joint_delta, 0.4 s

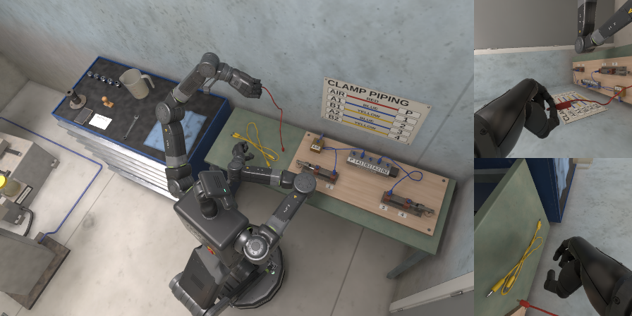R joints 94 0 -87 120 30 -88 20, 395 148 119, 78 -14 -62, 17 99 -1, 11, tips 17 29 107, 18 66 108, 6 44 75, -10 40 66, -21 39 60. L joints 146 32 -90 63 140 -75 -80, 489 100 535, 72 -26 -64, 34 94 0, 0, tips 17 -38 108, 19 -51 108, 7 -45 63, -10 -43 56, -22 -42 51. Torso joints 233. Base. Camera -91 -534 1594, 25 42 -87, 66 -73 -16

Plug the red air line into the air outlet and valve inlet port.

R500500500500500500500499t500500500i500500500m500500500r500500500l500500499 L500500500500500500500501t502488493i502511492m500499499r499500499l500500500 B500500500
